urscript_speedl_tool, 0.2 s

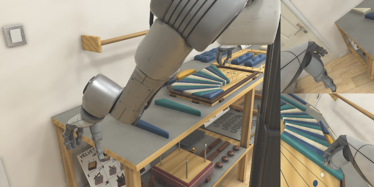R 506 497 1661, -19 98 2, -98 -19 -8, 4, tips 17 41 134, 25 61 135, 7 61 135, -11 61 131. L -179 429 649, 0 100 0, 78 0 -63, 104, tips 9 10 133, 25 -112 135, 6 -113 135, -11 -113 131. Base. Camera 1403, -2 38 93, 100 7 0

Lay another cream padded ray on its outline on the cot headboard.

speedl(in_tool([-0.007, 0.071, 0.020, 0.51, 0.14, -0.20]), a=5) # right
rq_move(229) # right
set_thumb([-0.002, -0.009, 0.000]) # right
set_index([0.000, 0.012, 0.000]) # right
set_middle([0.000, 0.014, -0.001]) # right
set_ring([0.000, 0.015, 0.000]) # right
speedl(in_tool([-0.001, -0.002, 0.001, 0.00, 0.00, 0.00]), a=5) # left
rq_move(0) # left
set_thumb([0.000, 0.000, 0.000]) # left
set_index([0.000, 0.000, 0.000]) # left
set_middle([0.000, 0.000, 0.000]) # left
set_ring([0.000, 0.000, 0.000]) # left
set_base([0.000, 0.000, 0.00])
